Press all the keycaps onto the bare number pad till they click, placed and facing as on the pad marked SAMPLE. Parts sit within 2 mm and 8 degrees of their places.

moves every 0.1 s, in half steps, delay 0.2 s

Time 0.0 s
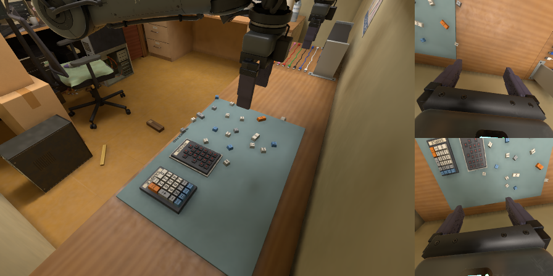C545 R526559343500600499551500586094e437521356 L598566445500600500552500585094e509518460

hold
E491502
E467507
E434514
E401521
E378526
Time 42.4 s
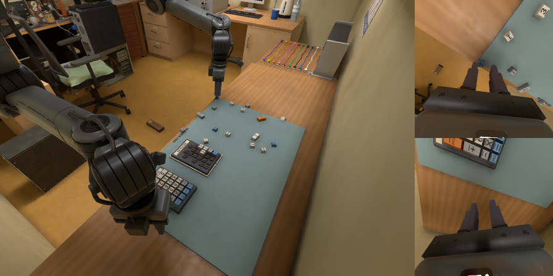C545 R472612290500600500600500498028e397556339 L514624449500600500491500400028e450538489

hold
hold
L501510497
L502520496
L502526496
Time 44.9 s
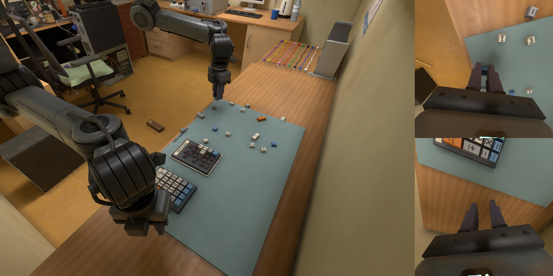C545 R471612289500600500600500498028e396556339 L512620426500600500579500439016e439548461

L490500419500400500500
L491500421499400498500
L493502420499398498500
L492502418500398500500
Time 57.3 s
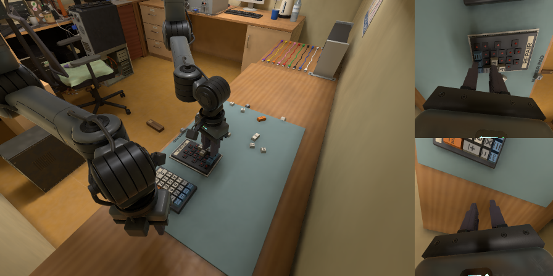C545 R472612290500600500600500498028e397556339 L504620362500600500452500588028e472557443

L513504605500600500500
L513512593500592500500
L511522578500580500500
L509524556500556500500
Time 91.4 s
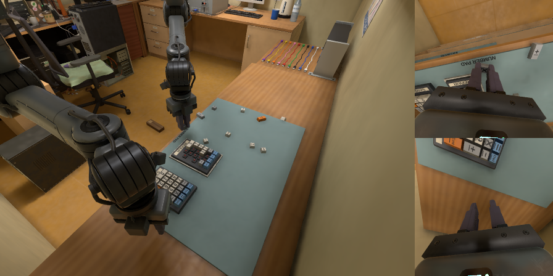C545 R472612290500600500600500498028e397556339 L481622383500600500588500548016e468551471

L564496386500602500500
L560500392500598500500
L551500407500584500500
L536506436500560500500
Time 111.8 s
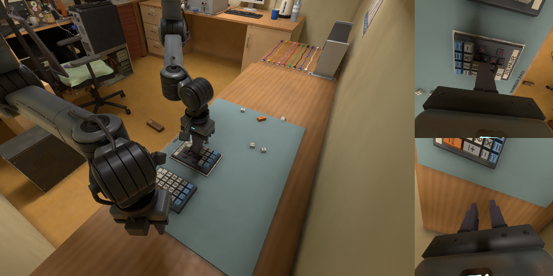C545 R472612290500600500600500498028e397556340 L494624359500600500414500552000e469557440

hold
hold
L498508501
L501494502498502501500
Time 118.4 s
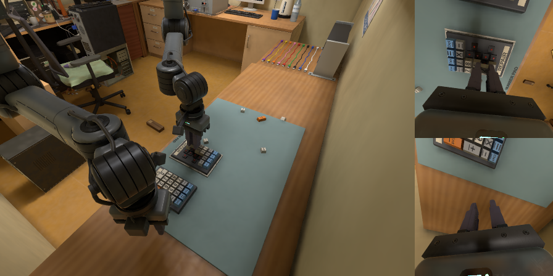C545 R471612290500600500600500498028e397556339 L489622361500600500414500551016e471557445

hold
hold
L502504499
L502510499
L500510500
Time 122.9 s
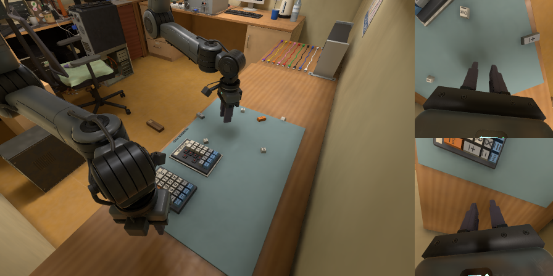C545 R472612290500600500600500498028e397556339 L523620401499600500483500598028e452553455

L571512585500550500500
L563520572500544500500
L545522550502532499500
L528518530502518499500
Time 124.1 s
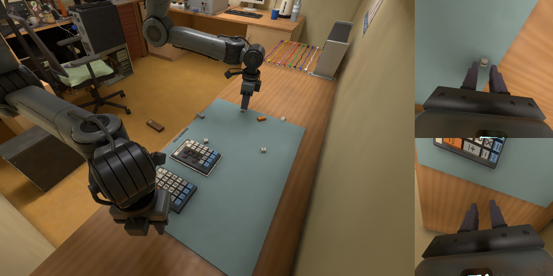C545 R472612290500600500600500498028e397556339 L543626423500600500530500595028e456555444

L500522500
L500516500
L502508499500500500482
hold
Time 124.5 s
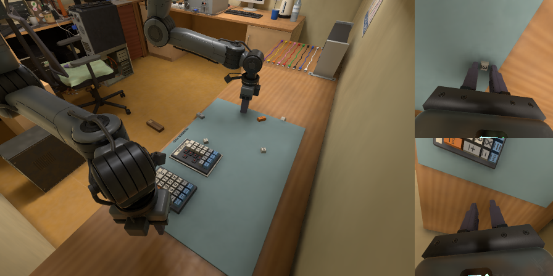C545 R472612290500600500600500498028e397556339 L543630423500600500531500595028e457556445

hold
hold
hold
hold
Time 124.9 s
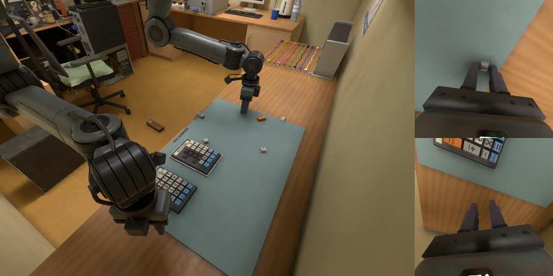C545 R472612290500600500600500498028e397556339 L543631423500600500531500595017e457556445

hold
L500492500
L496480498500502500500
L489466490500508500500
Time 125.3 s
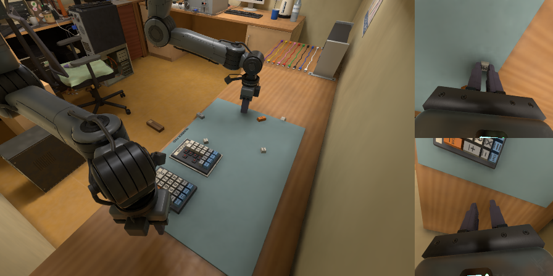C545 R472612290500600500600500498028e397556339 L543629423500600500531500595016e457556445

L478456476500518500500
L461460451500536500500
L444474431500554500500
L429488415500566500500
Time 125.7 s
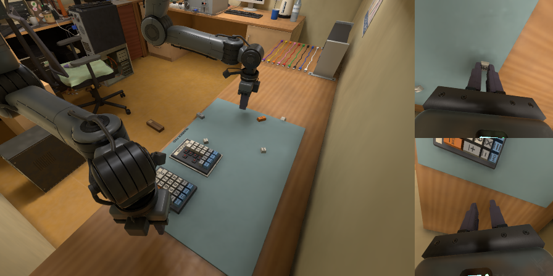C545 R472612290500600500600500498028e397556339 L538622417500600500545500589016e453555447

L420496404500574500500
L415500400498578501500
L414502398499578503500
L414502395499578503500
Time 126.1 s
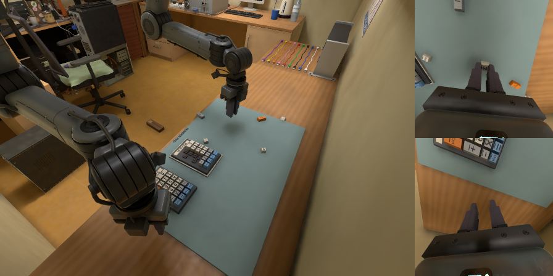C545 R472612290500600500600500498028e397556339 L518620395500600500589499546016e454553457

L415502397498578501500
L414500395498578501500
L416500399498576501500
L426500407498570501500
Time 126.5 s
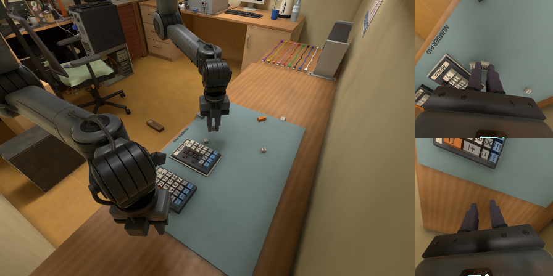C545 R472612290500600500600500498028e396556339 L502620375500600500600500496016e465555456

L436502419500560500500
L455506443500544500500
L474510465499526503500
L489508486499512503500
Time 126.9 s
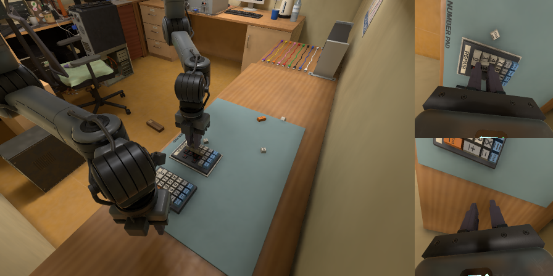C545 R472612289500600500600500498028e396556339 L487621357501600500587500451016e472557445

L497502495
hold
hold
L500500500
hold
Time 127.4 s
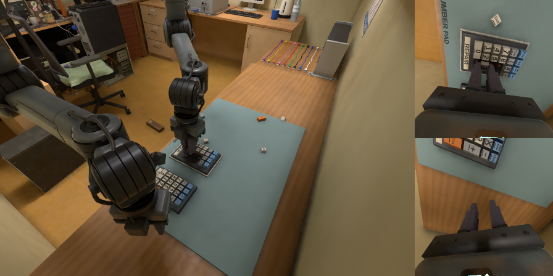C545 R472612290500600500600500498028e397556339 L486622356500600500586500448016e473557443

hold
L500508500
L500514500
L500516500
L500514500
L500516500
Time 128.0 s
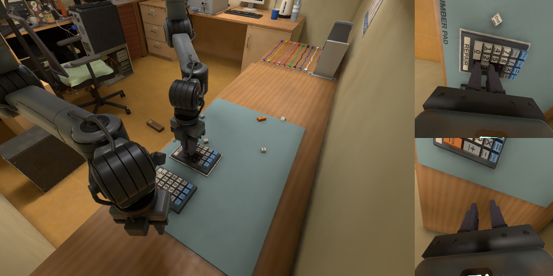C545 R472612290500600500600500498028e397556339 L486624356500600500586500448016e474557443

L500518500
L500520500
L500524500
hold
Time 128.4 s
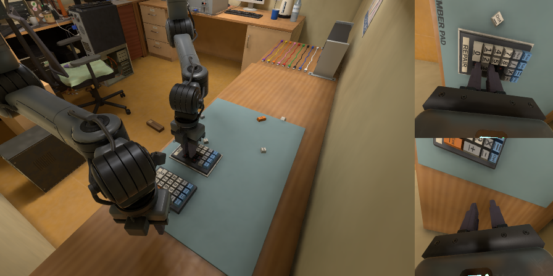C545 R472612290500600500600500498028e397556339 L486626356500600500585500448017e475557442

hold
L501510502
L501500502499500498510
L500498500499500498505
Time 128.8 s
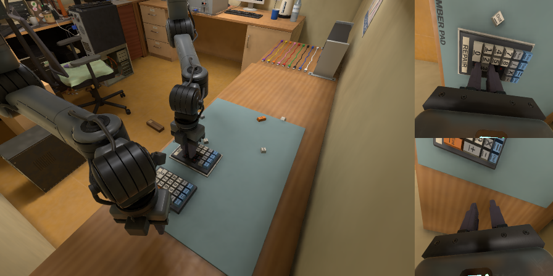C545 R472612290500600500600500498028e397556340 L486626356500600500586500448017e475557442

hold
hold
hold
L501498502
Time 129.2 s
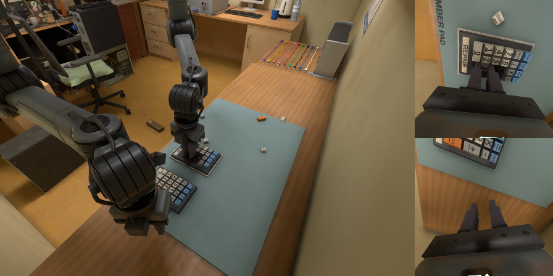C545 R472612290500600500600500498028e397556339 L486626356500600500586500448021e476557443

L501496502
L500488500
L500480500
L511478507500496500500
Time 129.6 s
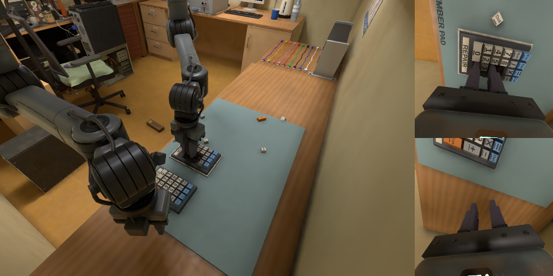C545 R472612290500600500600500498028e397556339 L486624356500600500586500448022e475557443

L528482518500490500526
L551486537500482500500
L576492554500474500500
L596498568500468500500
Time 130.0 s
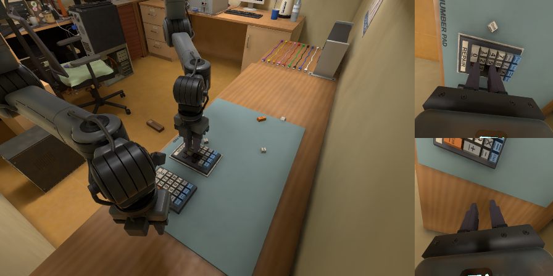C545 R472612289500600500600500498028e397556339 L492621360500600500589500455022e471557446

L607500575500464500500
L612500579500462500500
L612500579502460499500
L614500578502460499500
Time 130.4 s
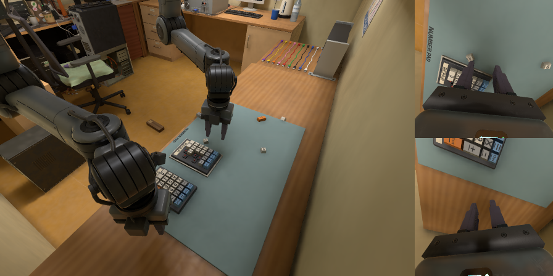C545 R472612290500600500600500498028e397556339 L518620379500600499599500484048e465556449

L614498575502460499500
L613498576500460500500
L612502575499462498500
L601512569501466497500
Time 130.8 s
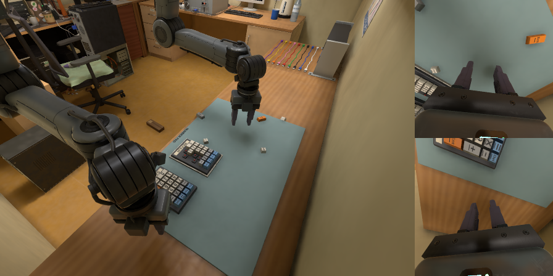C545 R472612290500600500600500498028e397556339 L542620396499600500599501514048e466557443

L588518559502470499500
L563520541502478499500
L538518524502488499500
L516512511500494500500
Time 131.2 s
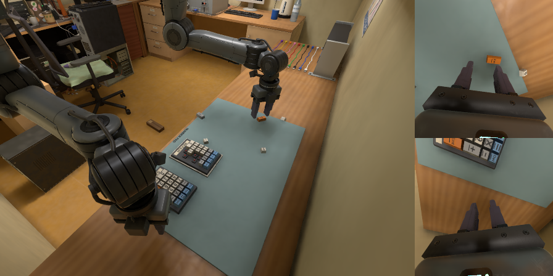C545 R472612290500600500600500498028e397556339 L558624407500600500595500532048e477557440

hold
hold
hold
hold
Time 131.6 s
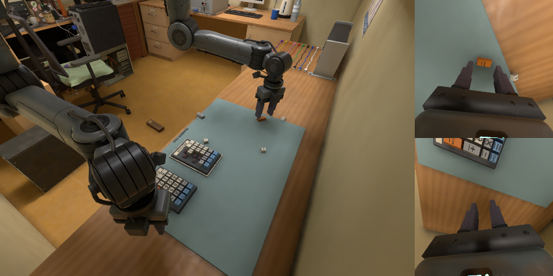C545 R472612290500600500600500498028e397556339 L560625408500600500594500535048e479557441

L500508500
L500518500e511498514
L500524500
L500524500
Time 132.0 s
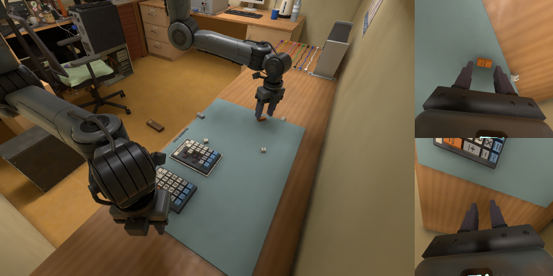C545 R471612289500600500600500498028e397556339 L560627408500600500594500535048e480557442

L499516498
L499508498500500500482
hold
hold
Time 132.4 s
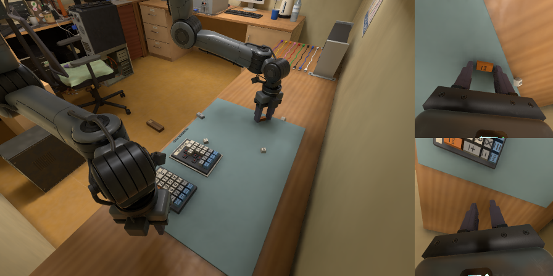C545 R472612290500600500600500498028e397556339 L560631408500600500594500535048e481556443

hold
hold
hold
hold
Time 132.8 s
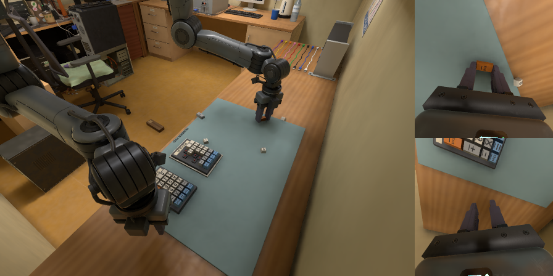C545 R472612290500600500600500498028e397556339 L560631408500600500594500535035e481556443

L500492500
L497480499
L489464493500504500500
L476456484500508500500
L454462467500516500500
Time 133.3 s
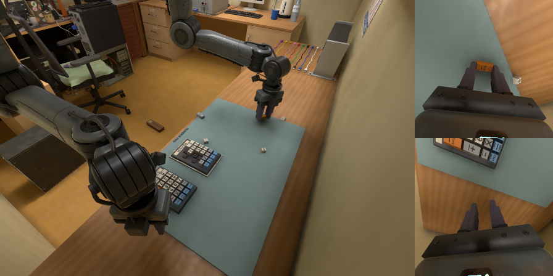C545 R472612290500600500600500498028e397556339 L559626408500600500594500534035e479557442

L430474451500522500500
L411488440500528500500
L402498433500532500500
L399500431500534500500
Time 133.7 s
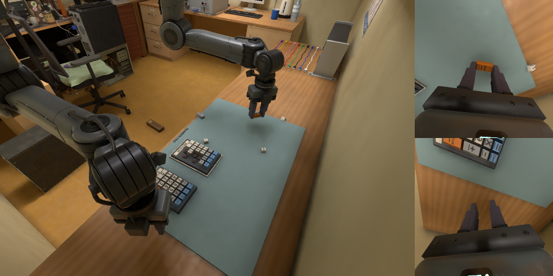C545 R472612289500600500600500498028e397556339 L545620398501600500598499518035e469557442

L398500429499534503500
L398502429499534503500
L399502428500534500500
L400502430500534500500
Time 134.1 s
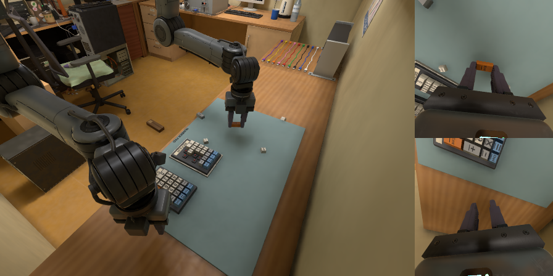C545 R471612290500600500600500498028e397556339 L522620382500600500600500492035e465556448

L400500430498532501500
L399500428498532501500
L400500430501532502500
L410500438501530502500
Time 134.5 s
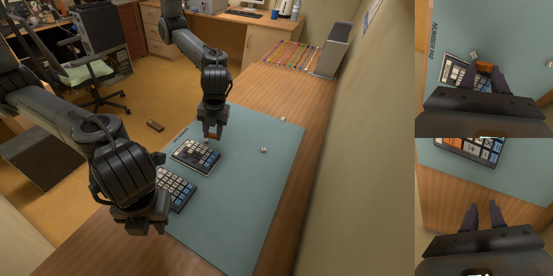C545 R472612290500600500600500498028e397556339 L497620364501600500593499464035e469557448

L424502446498526501500
L445508461498518501500
L467510478498510501500
L487506490500504500500
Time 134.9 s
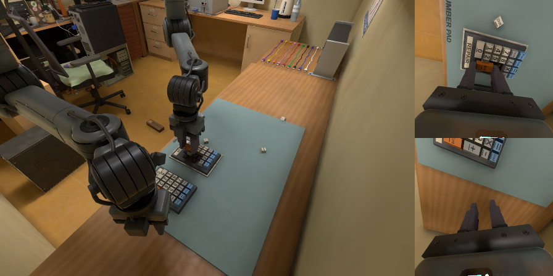C545 R472612289500600500600500498028e397556339 L482621354500600500586500449035e473557441

hold
L500500500
hold
hold
L502508499500500500490
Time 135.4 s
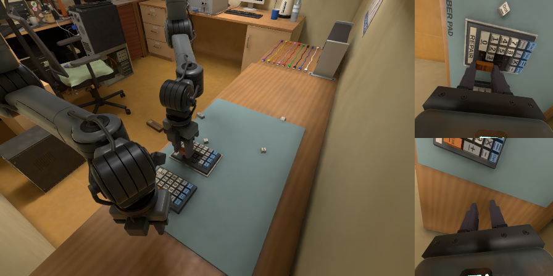C545 R472612290500600500600500498028e397556339 L481622353500600500586500448035e474557440

L502516499
L500516500
L500514500
L500516500
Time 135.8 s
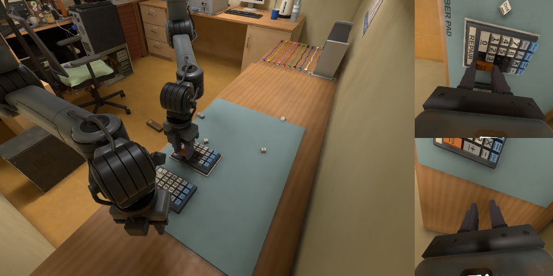C545 R472612290500600500600500498028e397556339 L481624353500600500586500448035e475557440

L500518500
L500520500
L500522500
L500522500
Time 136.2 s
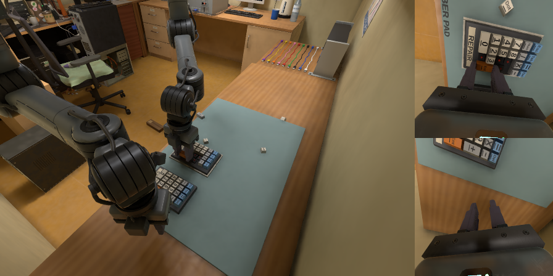C545 R472612290500600500600500498028e397556340 L481626353500600501586500448036e477557440

hold
hold
L500510500498500501500
L500500500498500501510
L500498500500500500506
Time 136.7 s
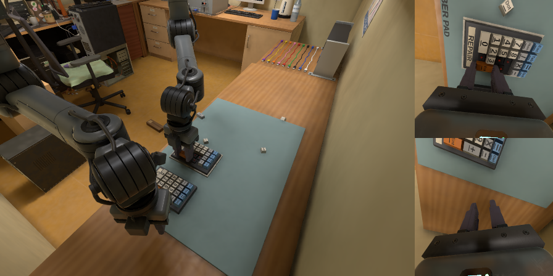C545 R472612290500600500600500498028e397556340 L481626353500600500586500448035e476557440

hold
hold
hold
hold
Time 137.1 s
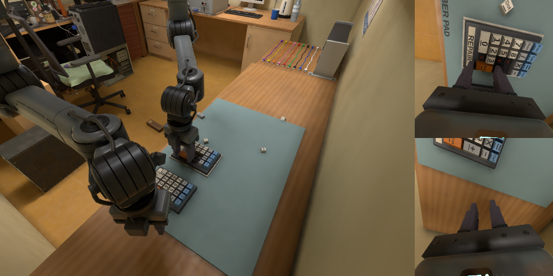C545 R472612290500600500600500498028e397556339 L481626353500600500586500448041e476557440

L500498500
L500488500
L499478503
L502478515500492500500
L508482532500478500487
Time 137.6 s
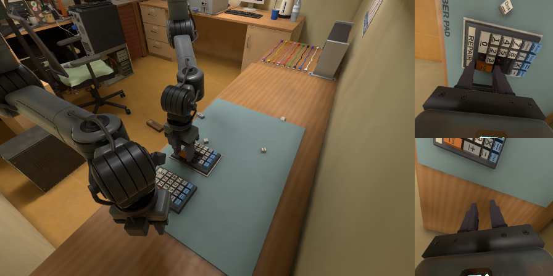C545 R472612289500600500600500498028e397556339 L481623353500600500586500448041e474557440

L514488564500460500500
L520492593500442500500
L524498619500426500500
L527500631500418500500
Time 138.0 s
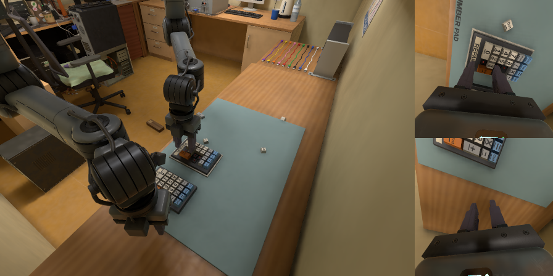C545 R472612289500600500600500498028e397556340 L484620366500600500597500475031e469556453

L527500636499414498500
L528502633501414497500
L527512620502424499500
L522522601500434500500
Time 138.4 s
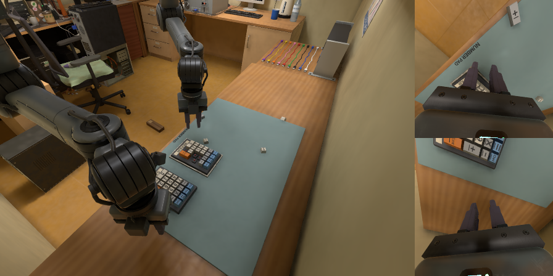C545 R472612290500600500600500498028e397556340 L489620392500600499595500531028e458547478

L512522570500454500500
L508520544502472499500
L507512519502488499500
hold
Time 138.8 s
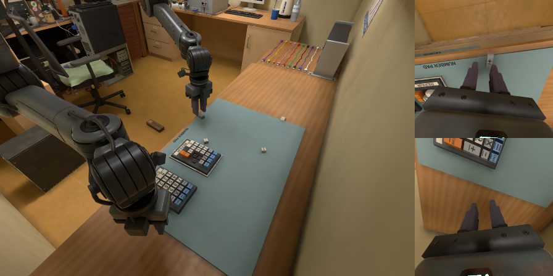C545 R471612290500600500600500498028e397556340 L493624412500600500573500568028e445540483

hold
hold
hold
L500510500
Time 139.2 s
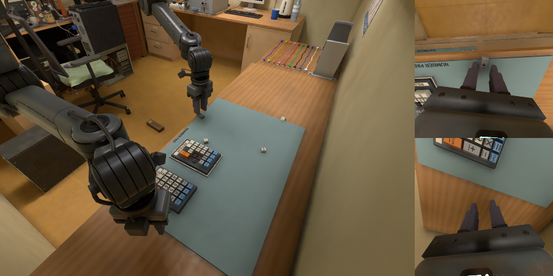C545 R472612290500600500600500498028e397556339 L494625413500600500571500571028e445540483

L500520500
L500522500
L500522500
L502516499
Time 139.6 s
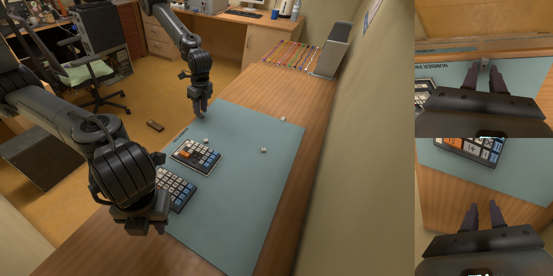C545 R472612290500600500600500498028e397556339 L494629413500600501571500571028e446541483

L500508500498500501482
hold
L498502501
hold
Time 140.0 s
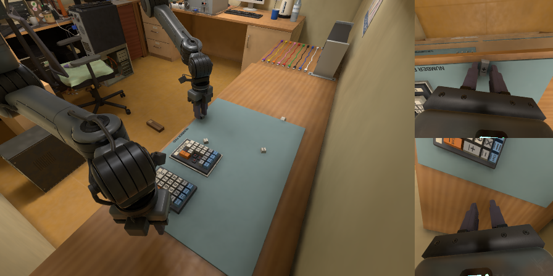C545 R472612290500600500600500498028e397556339 L494631413500600500571500571028e446541482

L502500499
hold
L500498500
L500490500
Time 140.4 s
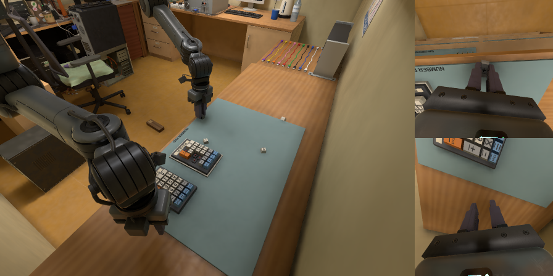C545 R472612290500600500600500498028e397556339 L494631413500600500571500571016e446541482

L499480498500502500500
L500466493500510500500
L499456484502522499500
L498460466500544500500
